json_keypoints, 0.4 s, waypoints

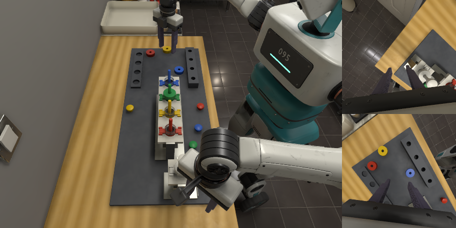R 376 -427 145, 0 0 -100, -49 87 0, 63. L 548 268 195, 0 0 -100, 47 -88 0, 50. Base. Camera 691 401 777, -23 -57 -79, -93 36 2
{"right": {"points": [375.6, -427.5, 265.3, 396.2, -463.4, 145.3, 355.5, -390.7, 145.4]}, "left": {"points": [548.2, 268.1, 315.2, 564.2, 236.9, 195.2, 531.3, 298.7, 195.2]}, "base": [0.0, 0.0, 0.000]}

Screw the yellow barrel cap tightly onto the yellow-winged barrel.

{"right": {"points": [345.9, -511.9, 217.9, 385.4, -525.4, 98.0, 306.5, -498.4, 97.9]}, "left": {"points": [548.3, 267.9, 315.3, 564.3, 236.9, 195.3, 531.4, 298.7, 195.4]}}
